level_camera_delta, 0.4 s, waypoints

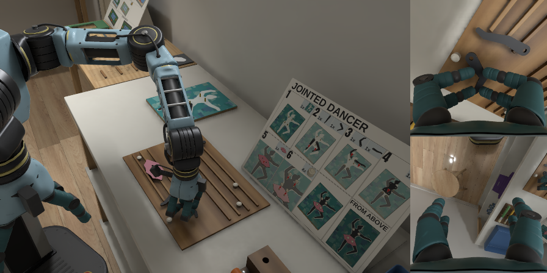R -227 411 289, 0 100 0, 61 0 80, 112, tips 19 -66 131, 19 66 131, -19 66 131, -19 -66 131. L -33 689 573, 0 100 0, 35 0 94, 10, tips 19 13 108, 19 -13 108, -19 -13 109, -19 8 109. Base. Camera 711, 1 62 79, 100 -2 0

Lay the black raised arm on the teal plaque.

R500500500500500500500 L507460585500481500490t500496498i500507495m500507496r500493495 B500500500
